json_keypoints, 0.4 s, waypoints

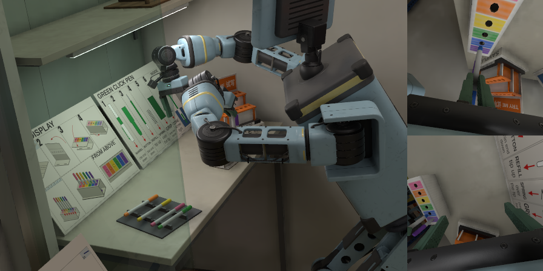R 565 -288 144, -21 11 -97, 86 -46 -24, 110. L 384 -216 154, -35 -61 -71, 88 -48 -2, 10. Base. Camera 243 1628 824, 12 -92 -37, -99 -9 -10
{"right": {"points": [590.1, -301.7, 260.6, 509.2, -258.7, 159.4, 620.7, -318.0, 128.6]}, "left": {"points": [426.3, -142.4, 238.6, 397.1, -223.3, 153.6, 371.0, -209.0, 154.2]}, "base": [0.0, 0.0, 0.000]}

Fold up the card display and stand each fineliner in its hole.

{"left": {"points": [427.2, -142.5, 229.2, 397.2, -222.7, 144.0, 373.4, -209.8, 144.5]}, "base": [0.0, 0.1, 0.000]}
